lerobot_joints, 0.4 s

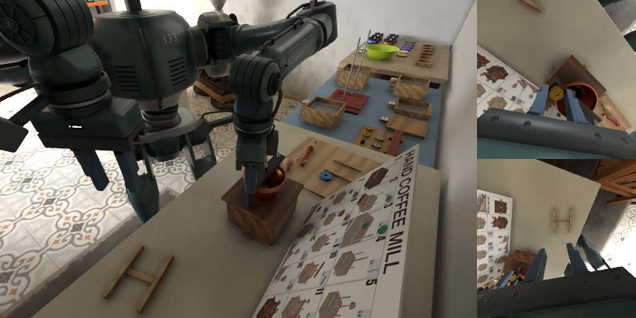R joints 108 27 -89 83 -75 101 87, 496 -118 273, 0 -1 -100, -50 -86 1, 40. L joints 107 27 -104 89 106 -85 118, 490 107 177, -1 0 -100, -86 52 1, 31. Torso joints 357. Base. Camera 804 -62 512, -72 32 -62, 42 91 -2
{"right_j1.pos": 107.6, "right_j2.pos": 27.2, "right_j3.pos": -88.7, "right_j4.pos": 82.7, "right_j5.pos": -75.5, "right_j6.pos": 101.5, "right_j7.pos": 87.3, "right_grip.pos": 36, "left_j1.pos": 107.2, "left_j2.pos": 27.4, "left_j3.pos": -104.3, "left_j4.pos": 89.3, "left_j5.pos": 106.0, "left_j6.pos": -84.6, "left_j7.pos": 118.0, "left_grip.pos": 28, "t1.pos": 356.6, "forward.pos": 0.0, "left.pos": 0.0, "turn_left.pos": 0.0}

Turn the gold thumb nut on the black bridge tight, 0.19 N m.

{"right_j1.pos": 107.6, "right_j2.pos": 27.2, "right_j3.pos": -88.7, "right_j4.pos": 82.8, "right_j5.pos": -75.5, "right_j6.pos": 101.5, "right_j7.pos": 87.3, "right_grip.pos": 36, "left_j1.pos": 108.6, "left_j2.pos": 26.8, "left_j3.pos": -106.3, "left_j4.pos": 89.4, "left_j5.pos": 107.4, "left_j6.pos": -83.4, "left_j7.pos": 147.7, "left_grip.pos": 0, "t1.pos": 356.6, "forward.pos": 0.0, "left.pos": 0.0, "turn_left.pos": 0.0}
